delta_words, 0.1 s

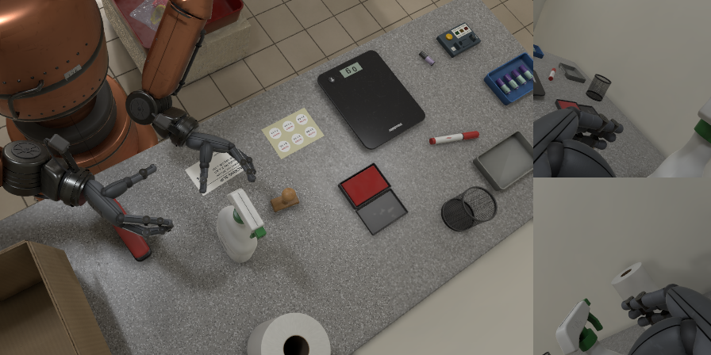R -82 712 229, 94 8 33, 33 0 -94, 81, tips 13 -10 103, 18 89 104, 3 90 105, -11 90 102. L 35 804 294, 30 19 -94, -95 0 -31, 81, tips 13 10 104, 18 -88 105, 3 -89 105, -11 -89 102. Camera 965, 13 93 35, 99 -14 0

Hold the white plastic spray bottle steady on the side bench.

R right 0 L right 14 down 26 near 39 tipaway 2 close 4t500497501i500506501m500504500r500505500
